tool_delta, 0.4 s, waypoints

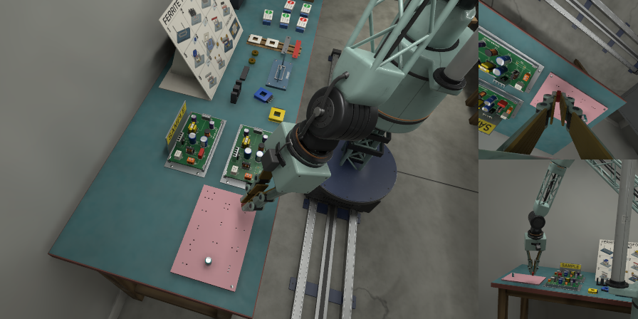R 79 688 328, -35 94 -3, 18 3 -98, 10. Base. Camera 772, 6 84 55, 100 -7 0

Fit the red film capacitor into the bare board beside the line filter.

R520445489479503447490 B500500500
